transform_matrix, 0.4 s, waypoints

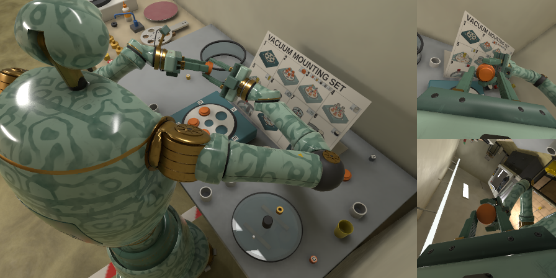R 442 -122 253, 16 97 15, -63 22 -74, 40. L 435 -104 261, 42 -87 -27, -74 -50 46, 50. Base. Camera -178 -450 842, 51 29 -81, 43 -90 -6
right matrix: 0.760 -0.629 0.164 0.442 -0.026 0.224 0.974 -0.122 -0.649 -0.745 0.154 0.253; gripper: 0.040
left matrix: 0.535 -0.735 0.416 0.435 -0.011 -0.499 -0.867 -0.104 0.845 0.459 -0.274 0.261; gripper: 0.050
base: 0.000 0.000 0.000

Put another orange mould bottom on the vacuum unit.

right matrix: 0.760 -0.629 0.164 0.442 -0.025 0.224 0.974 -0.123 -0.649 -0.745 0.154 0.253; gripper: 0.029
left matrix: 0.536 -0.734 0.416 0.435 -0.013 -0.500 -0.866 -0.103 0.844 0.459 -0.278 0.261; gripper: 0.049
